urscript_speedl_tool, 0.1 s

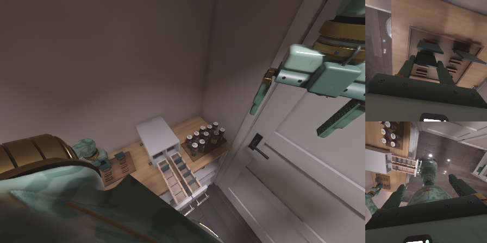R 210 168 180, 0 100 0, 85 0 -52, 110. L -496 731 347, 0 100 0, 84 1 54, 55. Base. Head 32 45. Camera 1660, 0 70 71, 100 0 0

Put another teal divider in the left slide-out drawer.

speedl(in_tool([0.000, 0.000, 0.000, 0.00, 0.00, 0.00]), a=5) # right
rq_move(0) # right
speedl(in_tool([-0.016, 0.024, -0.130, 0.00, 0.00, 0.00]), a=5) # left
rq_move(146) # left
set_base([0.000, 0.000, 0.00])
set_head([0.00, 0.00])
